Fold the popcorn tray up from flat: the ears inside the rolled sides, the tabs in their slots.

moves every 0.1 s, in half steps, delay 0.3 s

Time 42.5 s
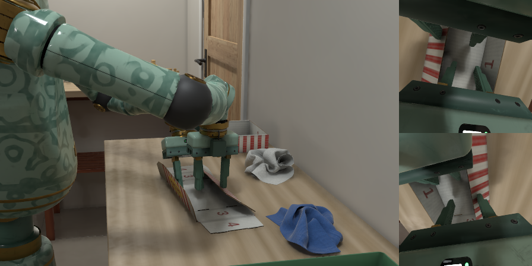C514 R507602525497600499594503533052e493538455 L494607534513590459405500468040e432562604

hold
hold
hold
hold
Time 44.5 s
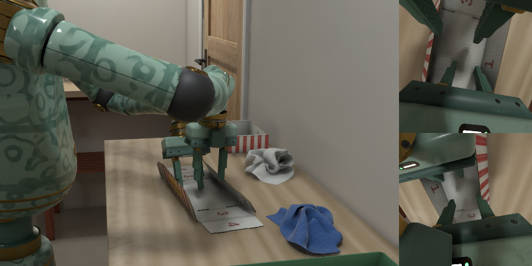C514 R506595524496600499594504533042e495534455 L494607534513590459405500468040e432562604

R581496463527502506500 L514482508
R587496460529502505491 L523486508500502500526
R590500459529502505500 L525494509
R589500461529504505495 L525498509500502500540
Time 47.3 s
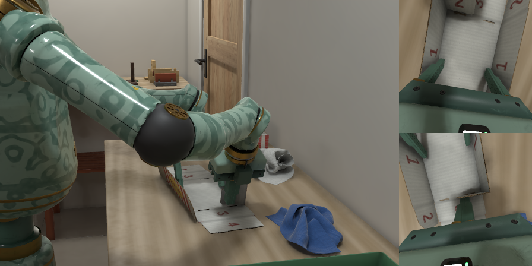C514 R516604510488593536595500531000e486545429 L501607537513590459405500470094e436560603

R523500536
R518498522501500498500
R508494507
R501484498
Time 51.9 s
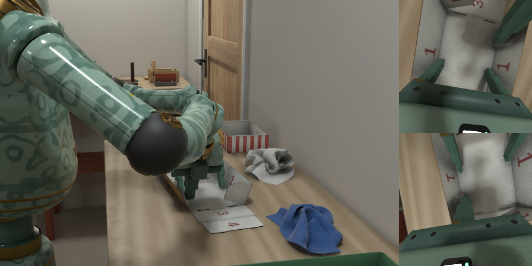C514 R495604516488593536595500531000e484548427 L501607537513590459405500470094e436560603

R520500530503500502540
R521500519
R520500514504500500529 L498510499
R521500512504502500500 L497496501
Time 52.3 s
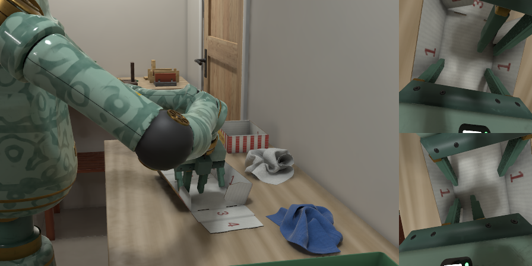C514 R497604524488592536595500532024e486549435 L501607537513590459405500470094e436560603

R519500511504500500513 L499482502500498500486
R516500509504500500500 L499468506
R509502505 L496464511500500500460
R505512498 L493452517500500500467
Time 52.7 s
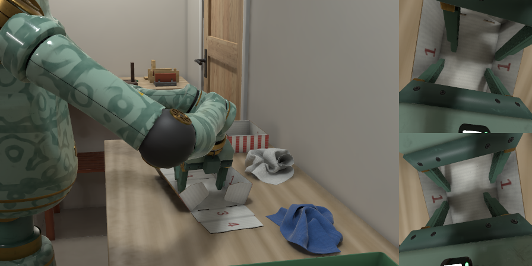C514 R502604528487591539595500531081e486549438 L500607537513591460405500470094e436560603

R503520495 L495440525500500500474e501478526
R500522496 L507446541
R498518499 L525462558502500501490
R499514502 L545480578503500502500
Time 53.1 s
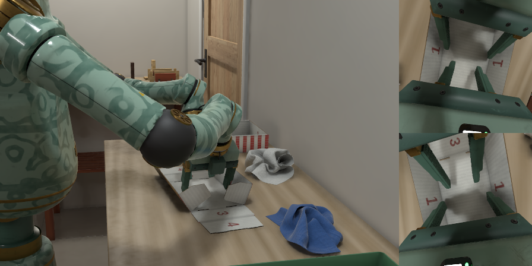C514 R504605529487590540595500531094e486550439 L500599539513591460405500469047e437557607

L560496594503500502492
L566504599503500502500
L562504597506500501495
L549502576
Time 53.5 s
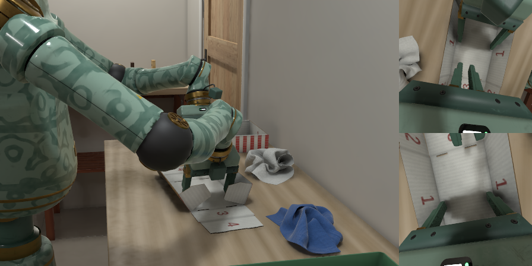C514 R504607528487590541595499531094e485551439 L505591551513591461405500469014e438551612

L533502551
L517502526502500501500
hold
hold
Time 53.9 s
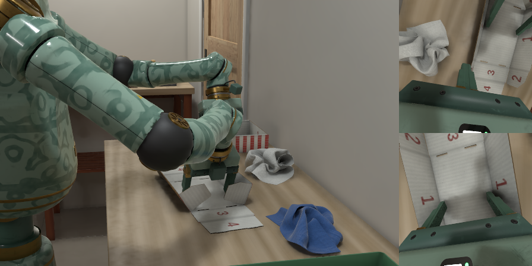C514 R504607528487590541595499531094e485551439 L517591570512592463405500469000e442546612

hold
L496528500
L492554498
L492560498
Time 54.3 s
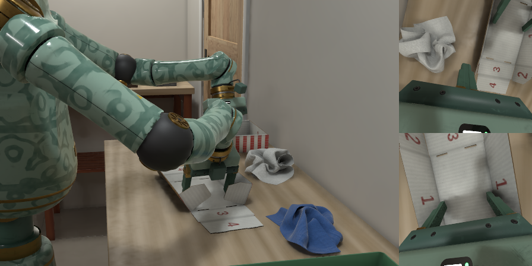C514 R504607528487590541595499531094e485551439 L519591574511593464405500470000e443545612

L492550498
L473530494
L451512493
L447502493
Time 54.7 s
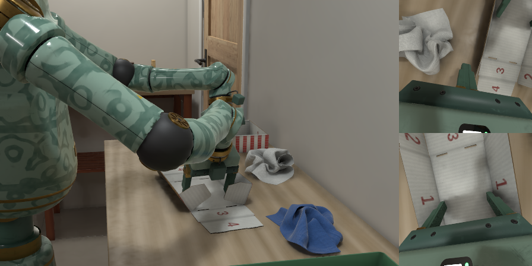C514 R504607528487590541595499531094e485551439 L518600573511593464405499469000e442549610

L454502492
L457502483
L456502468
L468500452
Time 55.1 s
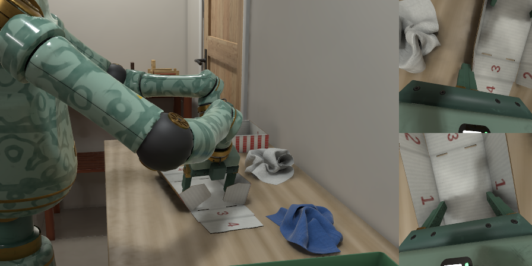C514 R504607528487590541595499531094e485551439 L510604572512593464405500469000e435552614

L482500442
L499500442
L511500449
L528498458
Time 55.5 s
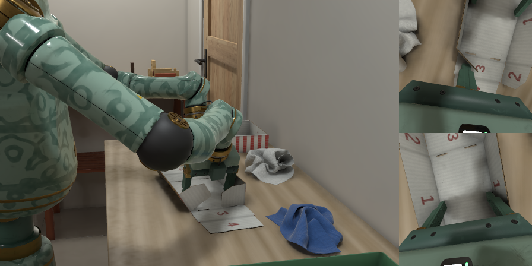C514 R504607528487590541595499531094e485551439 L501604565512593464405500469000e430554617

L539500464
L543500474
L539498483
L525498493
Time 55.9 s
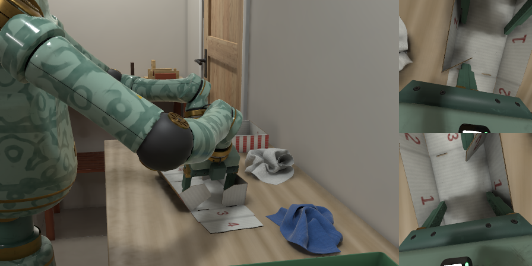C514 R504607528487590541595499531094e485551439 L503604554511593464405500469000e434556611

L509496500501500498500
L501484503
L495468502e500494509
L481450501e494490519
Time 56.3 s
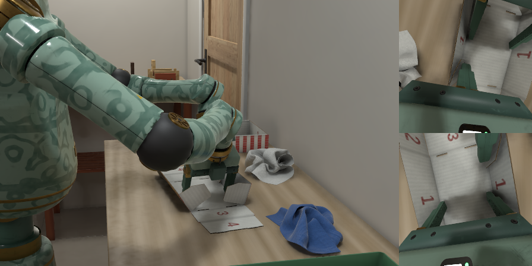C514 R504607528487590541595499531094e485551439 L510604550511593464405499469000e441555605

L461444503
L429458508
L401482513
L381496515
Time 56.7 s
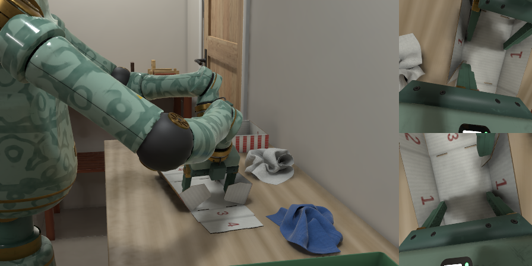C514 R504607528487590541595499531094e485551439 L508597550512593464405500469000e440553607

L378500516
L378504516
L386512514
L415536512e424510524
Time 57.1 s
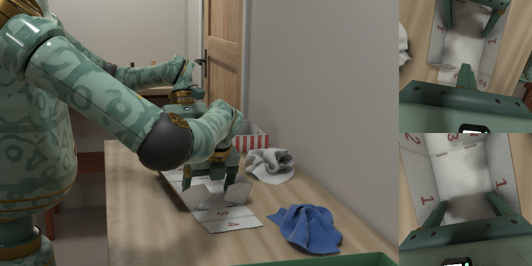C514 R504607528487590541595499531094e485551439 L489591552512593465405501469000e429552619

L447556509
L475556504
L496546502
L529526514
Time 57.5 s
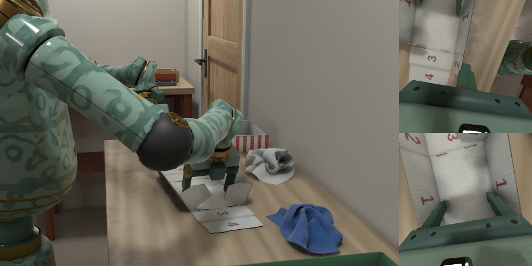C514 R504607528487590541595499531094e485551439 L466594555512593465405501469000e412552628

L557508525
L558500528
L546500524
L547500510
